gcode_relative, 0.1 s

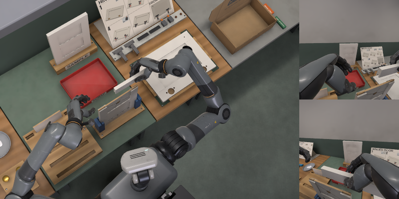R 387 -308 360, 11 62 -78, 99 -12 4, 9, tips 17 33 123, 25 59 124, 6 58 124, -13 57 121. L 425 -80 362, -6 -67 -74, -98 17 -7, 32, tips 17 -23 124, 26 -71 124, 6 -71 125, -15 -71 121. Base. Camera -44 216 1929, 19 -30 -94, -70 -71 8

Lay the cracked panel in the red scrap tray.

T1 G91 G1 X-1.0 Y-23.6 Z-0.2 A0.0 B0.0 C0.0 S0.0
T2 G91 G1 X-5.0 Y-21.7 Z-4.3 A0.0 B0.0 C0.0 S31.5
